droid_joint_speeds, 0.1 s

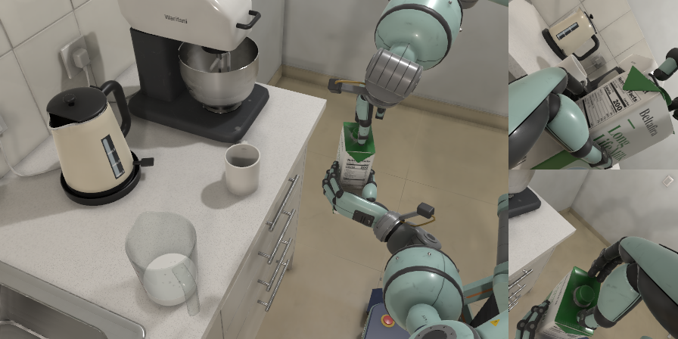R joints 107 -7 -100 80 97 -117 161, 480 51 206, 0 -1 -100, 20 -98 1, 51, tips 15 14 124, 24 80 125, 7 80 125, -10 40 66. L joints 63 48 -114 121 120 64 31, 491 63 98, 43 -90 6, -90 -43 -2, 53, tips 12 0 125, 21 -69 126, 2 -69 126, -13 -69 122. Torso joints 468. Camera 412 740 761, 28 -64 -71, -92 -40 0

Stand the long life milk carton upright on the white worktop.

[0.13, 0.00, -0.02, -0.01, 0.12, 0.00, -0.04, 0.47, 0.000, 0.000, 0.000, 0.000, 0.000, 0.000, 0.000, 0.000, 0.000, 0.000, 0.000, 0.000, 0.00, 0.00, 0.00, 0.00, 0.00, 0.00, 0.00, 0.60, 0.000, 0.000, 0.000, 0.000, 0.006, -0.009, -0.010, -0.010, 0.005, 0.000, 0.000, 0.000, 0.000]
